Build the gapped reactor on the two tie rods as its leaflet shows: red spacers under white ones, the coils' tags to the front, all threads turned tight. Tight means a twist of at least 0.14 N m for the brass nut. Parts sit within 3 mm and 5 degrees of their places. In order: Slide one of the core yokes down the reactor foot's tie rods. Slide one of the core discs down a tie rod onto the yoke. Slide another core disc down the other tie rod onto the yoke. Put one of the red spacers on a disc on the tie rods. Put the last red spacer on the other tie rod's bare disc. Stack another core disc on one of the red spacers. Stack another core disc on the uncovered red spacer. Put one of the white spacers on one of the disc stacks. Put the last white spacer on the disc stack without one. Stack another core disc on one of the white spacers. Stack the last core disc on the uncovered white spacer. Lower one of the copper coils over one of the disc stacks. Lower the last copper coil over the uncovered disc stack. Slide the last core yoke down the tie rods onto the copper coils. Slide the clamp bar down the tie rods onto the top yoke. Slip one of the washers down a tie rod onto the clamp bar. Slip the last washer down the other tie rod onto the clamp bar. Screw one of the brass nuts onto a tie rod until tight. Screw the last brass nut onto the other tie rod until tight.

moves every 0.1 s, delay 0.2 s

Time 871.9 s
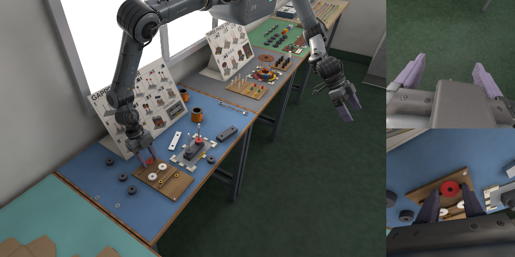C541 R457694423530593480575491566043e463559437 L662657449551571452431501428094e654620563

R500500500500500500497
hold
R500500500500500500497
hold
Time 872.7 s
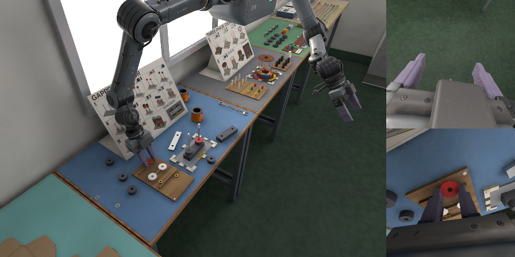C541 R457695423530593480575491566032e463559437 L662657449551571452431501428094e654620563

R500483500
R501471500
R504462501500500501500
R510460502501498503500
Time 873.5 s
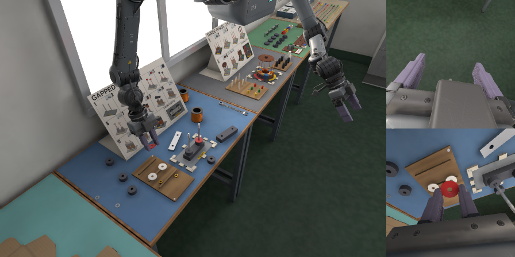C541 R463672424525595482573494568032e461534441 L662657449551571452431501428094e654620563

R544487510506493510500
R545490510506493510500
R544490510506492510500
R537491509506493509500
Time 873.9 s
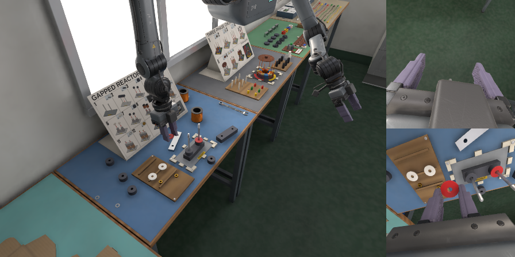C541 R482664428512599491566498575032e465520443 L662657449551571452431501427094e654620563

R528494506504495507500
R517501504503497504500
R507507502
R502506501
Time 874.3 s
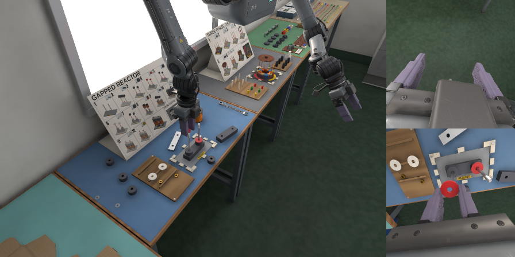C541 R497661431501600499559501581032e467521441 L662657449551571452431501427094e654620563

hold
hold
R500504499
R500509499
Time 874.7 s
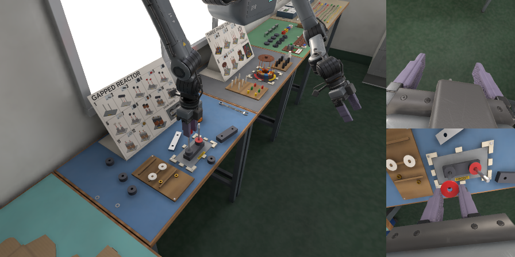C541 R498663432500600500558500581032e467524439 L662657449551571452431501428094e654620563

R500512500
R500515500
R500523500
R500531500
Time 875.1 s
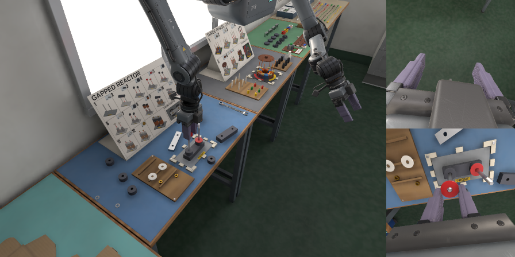C541 R498667432500600500558500581032e467527438 L662657449551571452431501428094e654620563

R500533500
R500531500
R500523500
R500513500500500500512
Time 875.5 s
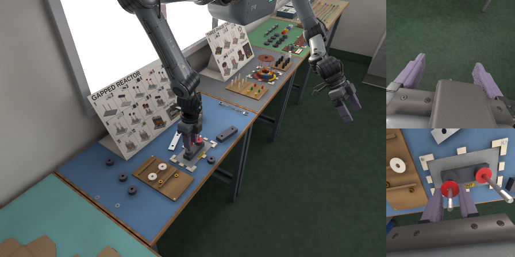C541 R498680432500600500558500581031e466540435 L662657449551571452431501428094e654620563

R500506500
R500502500
hold
hold
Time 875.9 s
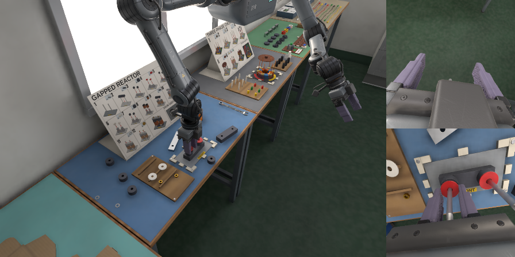C541 R498686432500600500558500581034e466547434 L662657449551571452431501428094e654620563

hold
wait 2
R500491500
R500481500
R500470500
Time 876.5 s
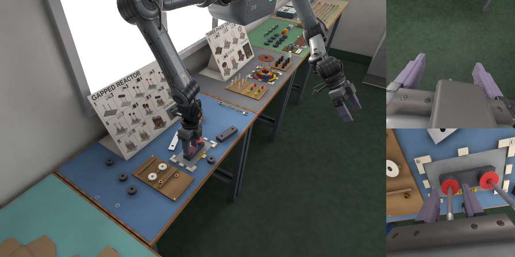C541 R498685432500600500558500581043e466547434 L662657449551571452431501428094e654620563

R500461500
R499456499500499500500
R496457498
R488464495500499500500
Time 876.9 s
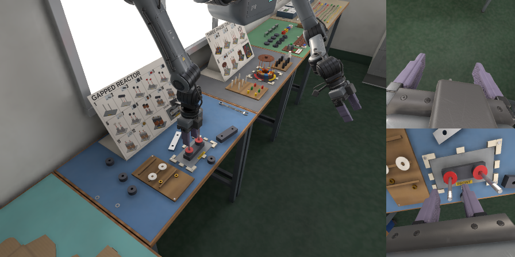C541 R498670432500600500558500581043e466534436 L662657449551571452431500428094e654620563

R479473492500498500500e501469517
R468490488501496500500
R460506484501495500500
R457516483500495500500
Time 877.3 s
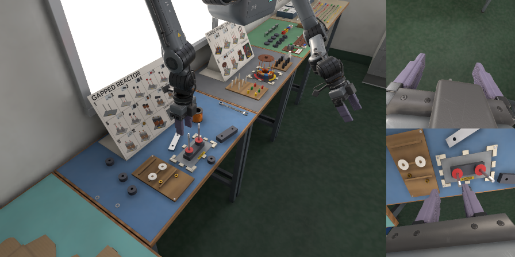C541 R491656429500600500556500583043e468517443 L662657449551571452431500428094e654620563

R457521483499495500500
R457522483500495500500
R458522484500496500500
R458523483500496500500
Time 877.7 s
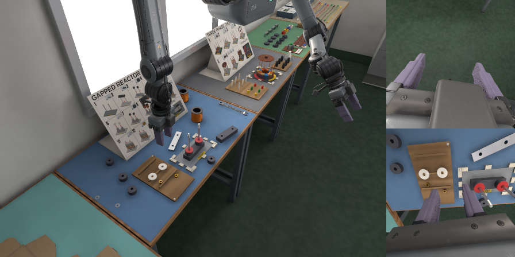C541 R471664421500600500549500587043e467520442 L662657449551571452431500428094e654620563

R457523483500495500503
R457522483499495501500
R458522483499495501500
R460521484500495500500
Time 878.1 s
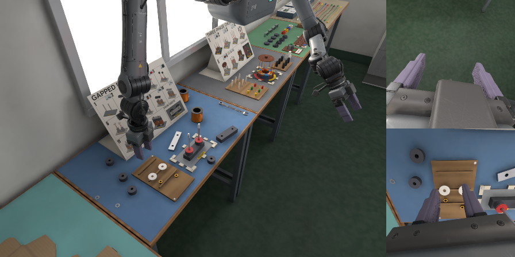C541 R452674414500600501543499590043e465531438 L662657449551571452431500428094e654620563

R463520486500496500500
R472515489499497501500
R482509493
R491504496
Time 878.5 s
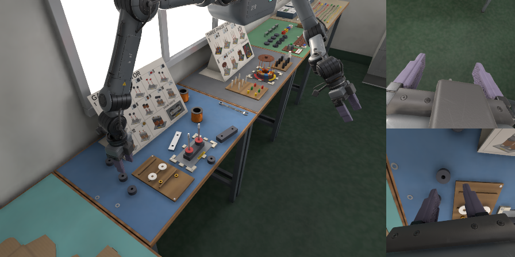C541 R437682408501600501537499593046e464546436 L662657449551571452431500428094e654620563

hold
hold
R500500500500500500500
R500500500
R500501500
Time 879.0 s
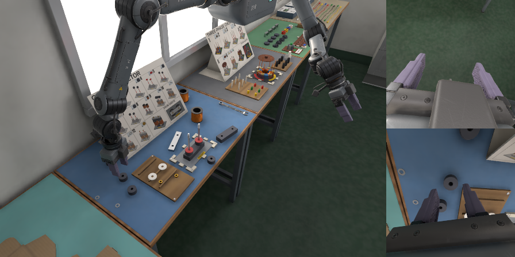C541 R432685406500600500535500594046e464550436 L662657449551571452431501428094e654620563

R500507500
R500515500
R500522501
R500525501
R500520500
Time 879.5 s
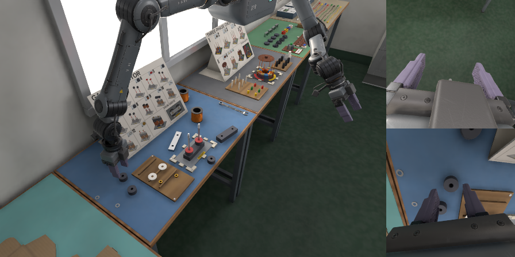C541 R432688406500600500535500594046e464554435 L662657449551571452431500428094e654620563

R500511499
R500504499
hold
hold
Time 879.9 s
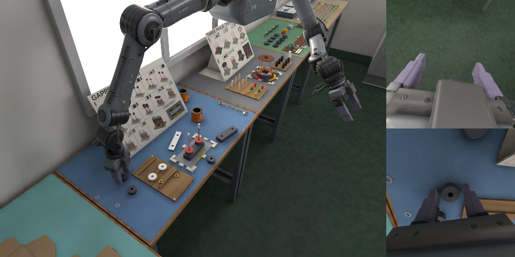C541 R432696406500600500535500594046e465562436 L662657449551571452431501428094e654620563

R501500500500500500481
hold
R500500500
hold
hold
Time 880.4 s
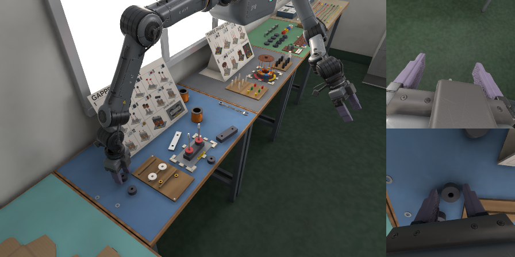C541 R432697406500600500535500594042e465563436 L662657449551571452431501428094e654620563

hold
R500499500
R500491500
R500480500
R501468500
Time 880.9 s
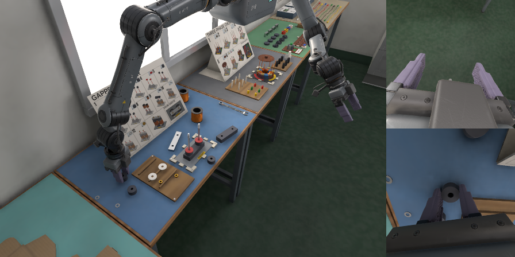C541 R432696406500600500535500594033e465563436 L662657449551571452431501428094e654620563

R505459502
R513457508
R523461513
R532470518
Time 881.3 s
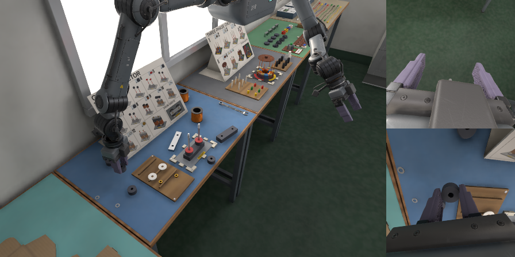C541 R433683406499600500535501594033e464548436 L662657449551571452431500428094e654620563

R539479522
R543486525
R545490526
R546492526
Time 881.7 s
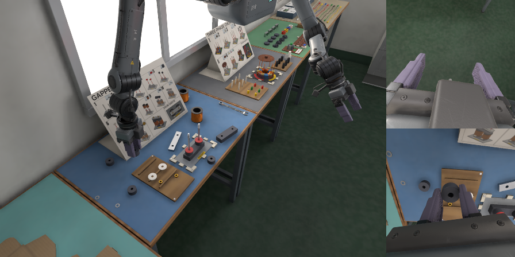C541 R449669415500600499535501594033e466529438 L662657449551571452431501428094e654620563

R545492526
R545492526
R545492526
R545492526
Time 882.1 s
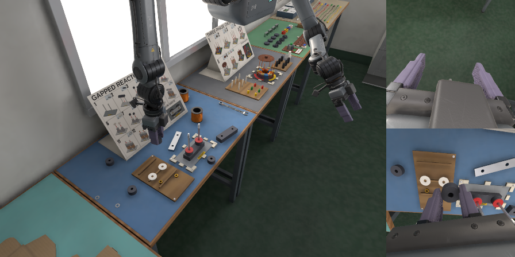C541 R467665425500600500535500594033e467521440 L662657449551571452431501428094e654620563

R546492525
R545492525
R544492525
R539493522
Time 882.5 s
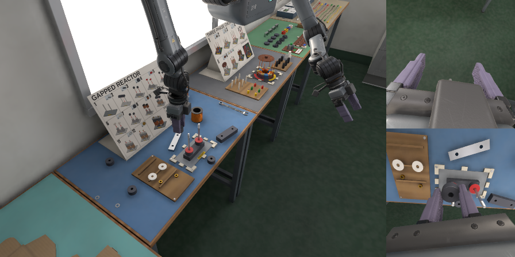C541 R490661438500600500535500594033e468519441 L662657449551571452431501428094e654620563

R531496518
R519502511
R509507505
hold
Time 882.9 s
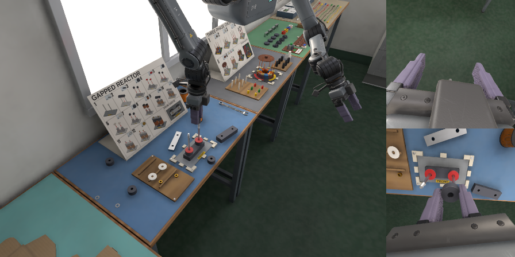C541 R505659447500600500535500594033e468523439 L662657449551571452431501428094e654620563

R501502500
hold
hold
R500504499
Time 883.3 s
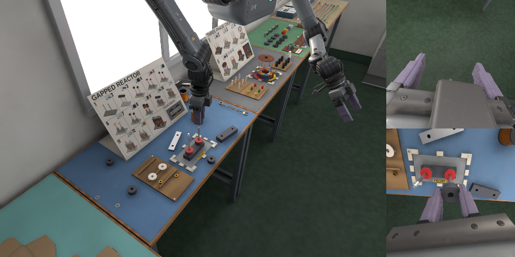C541 R507661448500600500535500594033e468526438 L662657449551571452431501428094e654620563

R500508499500499500500
R500513500
R500517500
R500524500
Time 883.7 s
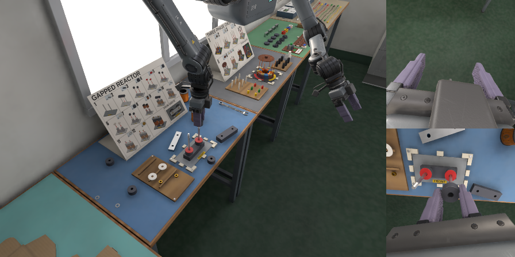C541 R507663447500600500535500594033e467529437 L662657449551571452431501428094e654620563

R500531500
R500534500
R500531500
R500523500
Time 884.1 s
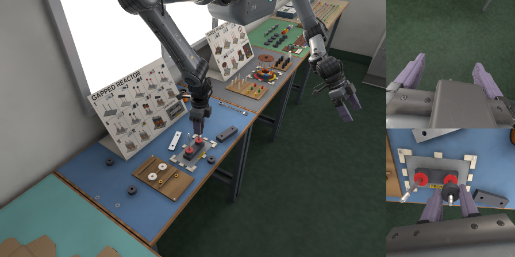C541 R507676447500600500535500594033e467540434 L662657449551571452431501428094e654620563

R500514500499500500510
R500506500
hold
R500501500
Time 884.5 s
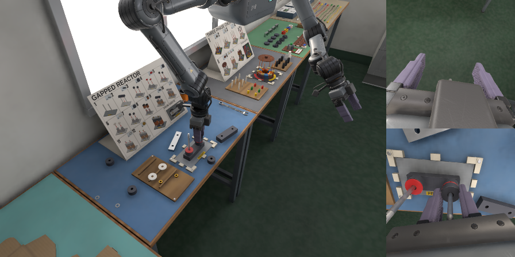C541 R507684447500600499535501594033e466551433 L662657449551571452431501428094e654620563

hold
hold
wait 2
R500491500
R500480500
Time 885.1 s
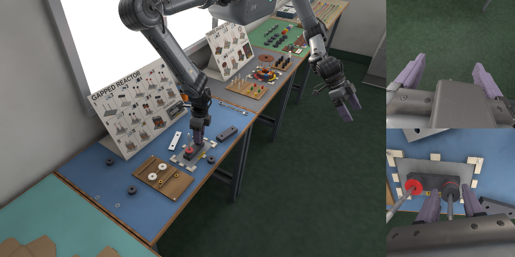C541 R507685447500600499535501594043e466551433 L662657449551571452431501428094e654620563

R499468499
R497460499501501500500
R490457498502503500500
R481460496503505501500
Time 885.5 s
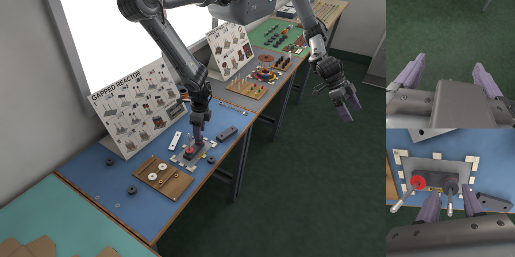C541 R507679447500600499535501594043e466543434 L662657449551571452431501428094e654620563

R468470493505508502500
R458482490506510503500
R452492489506511504500
R449500489506512504500
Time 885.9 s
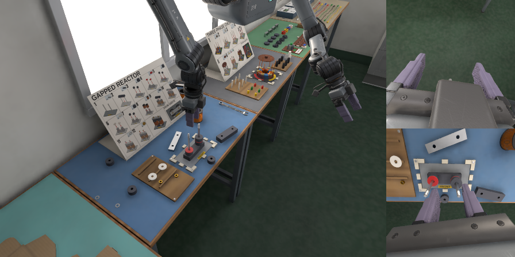C541 R498660446498600504542497591043e469520439 L662657449551571452431500428094e654620563

R449503488507512505500
R448504488507512506500
R449504488506512506500
R449503489505512506500
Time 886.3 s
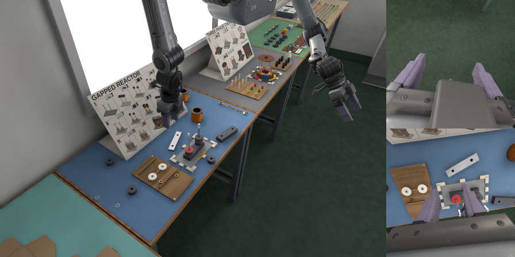C541 R476658441494599515558492581043e470515442 L662657449551571452431500428094e654620563

R449503489505512506500
R449504488506512507500
R449503488506512507500
R450503488505512507500
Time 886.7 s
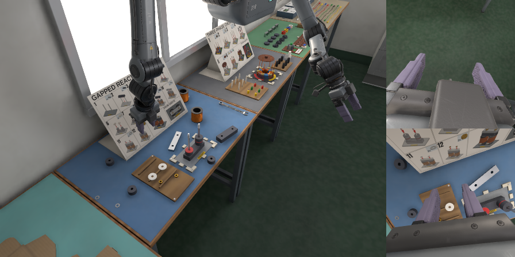C541 R453660436489596525573491568043e469520440 L662657449551571452431500428094e654620563

R449505488504511508500
R450508489504510508500
R457518490504510507500
R465530492503508506500
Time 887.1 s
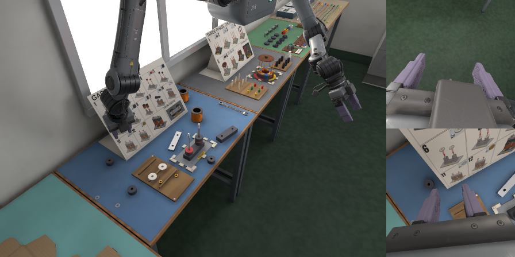C541 R430661430484592536585494552043e467531436 L662657449551571452431500428094e654620563

R479540495502504504500
R491543498501501503500
R498536499
R500524500
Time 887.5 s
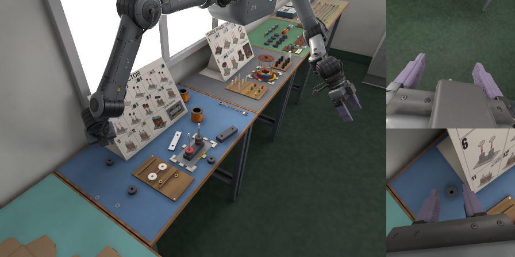C541 R414673427482589543591499542043e465553434 L662657449551571452431500428094e654620563

R500512499
hold
hold
hold
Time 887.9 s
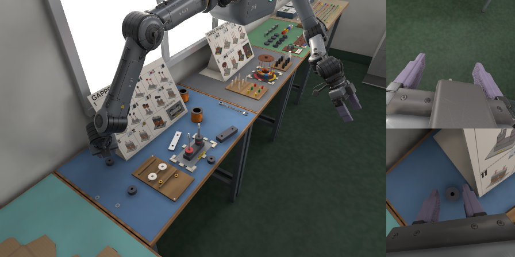C541 R414685427480588543591500542043e465566436 L662657449551571452431501428094e654620563

R500507500
R500516499
R501523500
R500525500
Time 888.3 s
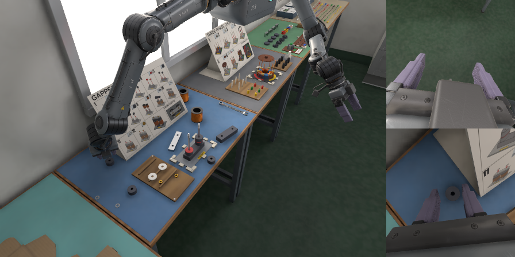C541 R413686427480588543591500542043e466567436 L662657449551571452431500428094e654620563

R500519500500500500500
R501511500
R500505499
hold
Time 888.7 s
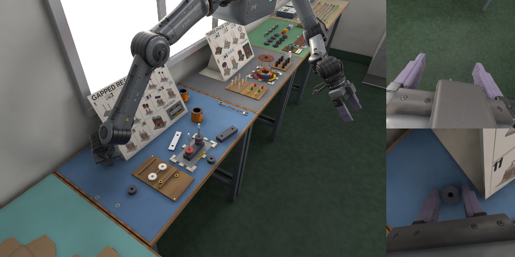C541 R414695427481588543591500542043e469581438 L662657449551571452431501428094e654620563

hold
R500500500500500500484
hold
hold
hold
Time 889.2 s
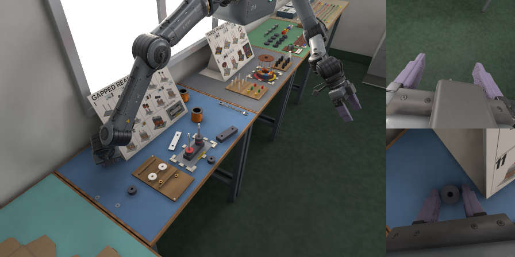C541 R414697427481588543591500542043e469583438 L662657449551571452431501428094e654620563

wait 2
R500498500
R499490500
R499480500
R499466499
